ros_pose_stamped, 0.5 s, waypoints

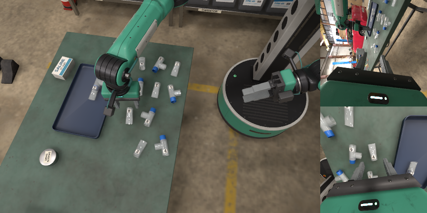R 550 -727 69, 1 0 -100, 18 -98 0, 58. L 489 -347 151, 29 -89 -34, -10 33 -94, 41. Camera 831 -527 732, -40 -12 -91, -19 98 -4
right_pose: {position: {x: 0.5500, y: -0.7274, z: 0.0691}, orientation: {x: -0.996, y: -0.090, z: -0.006, w: 0.002}}
right_gripper: {position: 0.0580}
left_pose: {position: {x: 0.4894, y: -0.3466, z: 0.1509}, orientation: {x: -0.126, y: 0.809, z: -0.566, w: 0.092}}
left_gripper: {position: 0.0410}

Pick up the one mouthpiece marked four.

right_pose: {position: {x: 0.5513, y: -0.7269, z: 0.0475}, orientation: {x: -0.996, y: -0.086, z: -0.006, w: 0.002}}
right_gripper: {position: 0.0461}
left_pose: {position: {x: 0.4895, y: -0.3463, z: 0.1509}, orientation: {x: -0.126, y: 0.809, z: -0.567, w: 0.092}}
